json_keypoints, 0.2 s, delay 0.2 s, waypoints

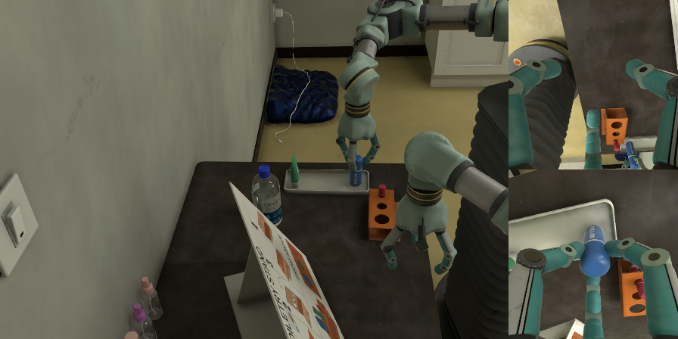R 493 -146 77, 0 0 -100, -59 81 0, 27, tips 0 -20 146, 20 11 146, -19 11 146. L 468 262 149, 0 0 -100, 98 21 0, 80, tips 0 49 147, 41 -24 146, -41 -24 147. Base. Camera 776 1026 978, -2 -80 -60, -99 8 -8
{"right": {"points": [493.4, -146.1, 197.0, 507.1, -165.2, 77.0, 479.7, -127.3, 76.9], "thumb": [0.0, -19.8, 146.0], "index": [19.5, 11.4, 145.8], "middle": [-18.8, 10.8, 146.2]}, "left": {"points": [468.3, 261.8, 269.0, 517.5, 272.3, 149.1, 419.4, 250.8, 149.0], "thumb": [0.0, 48.7, 146.5], "index": [41.4, -24.3, 146.1], "middle": [-41.4, -24.0, 146.6]}, "base": [0.0, 0.0, 0.000]}

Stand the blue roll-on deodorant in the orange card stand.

{"right": {"points": [493.3, -145.8, 205.0, 502.8, -159.3, 85.0, 484.0, -133.3, 84.9], "thumb": [0.0, -13.0, 143.2], "index": [11.6, 5.7, 141.8], "middle": [-9.9, 5.8, 142.2]}, "left": {"points": [467.9, 261.6, 268.9, 517.3, 272.4, 149.0, 419.2, 251.0, 148.8], "thumb": [0.0, 49.4, 146.4], "index": [41.7, -24.6, 146.2], "middle": [-41.8, -24.1, 146.6]}, "base": [-0.4, -0.5, 0.000]}
